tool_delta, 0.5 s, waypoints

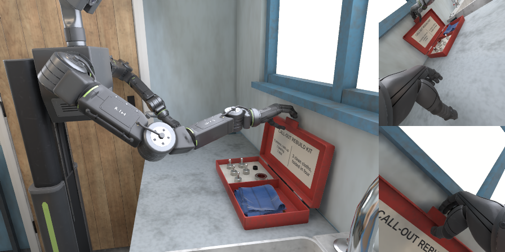R 335 254 859, 81 59 8, 59 -81 6, 40, tips 12 13 105, 18 66 105, 3 66 105, -11 66 102, -23 68 92. L -103 417 1200, 5 100 -3, -87 6 49, 72, tips 13 3 104, 17 -82 105, 4 -82 105, -10 -82 102, -24 -82 89. Base. Camera 514, -1 28 96, 100 5 0

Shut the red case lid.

R500493507526500500501t500500500m500500500r500500500l500500500 L500500500500500500499t500500501i500500500m500500500r500500500l500500500 B500500500
